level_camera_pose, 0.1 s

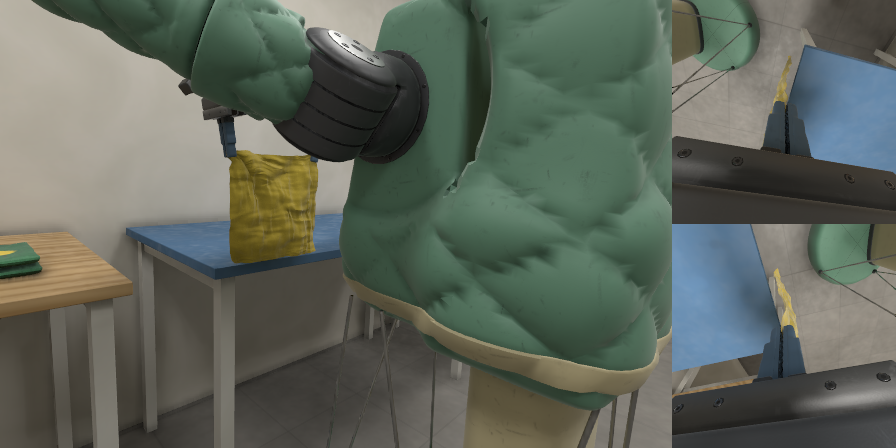R -62 -30 1017, -8 99 -12, 69 -3 -72, 2. L -236 -30 850, 12 99 7, -69 4 72, 2. Base. Camera 1040, 1 14 99, 100 -4 0
R484492504492599488569497428002 L441492462512599507431504572002 B500500500

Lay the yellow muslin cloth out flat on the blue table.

R484499504494599486570494429000 L441499462514599505431506572002
